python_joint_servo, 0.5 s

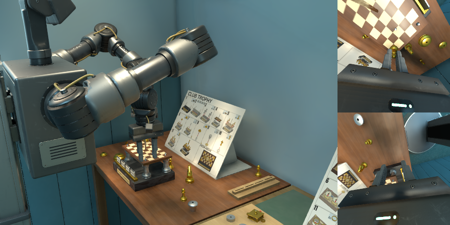R joints 110 1 -109 128 -64 5 129, 350 -39 171, 0 0 -100, -100 7 0, 40. L joints 112 29 -128 116 -58 6 -159, 473 237 143, 0 0 -100, -48 88 0, 13. Torso joints 734. Base. Camera -112 -1057 674, 46 84 -30, 87 -49 -4
right.servo_j([1.912, 0.013, -1.898, 2.228, -1.117, 0.083, 2.245])
right.gripper.move(0.040)
left.servo_j([1.955, 0.508, -2.243, 2.029, -1.006, 0.098, -2.779])
left.gripper.move(0.013)
torso.move(0.734)
base.move(0.000, 0.000, 0.000)

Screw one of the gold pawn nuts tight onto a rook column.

right.servo_j([1.909, 0.012, -1.900, 2.226, -1.117, 0.080, 2.244])
left.servo_j([1.931, 0.516, -2.211, 2.025, -1.036, 0.089, -2.265])
left.gripper.move(0.025)
torso.move(0.735)
base.move(0.000, 0.000, 0.001)
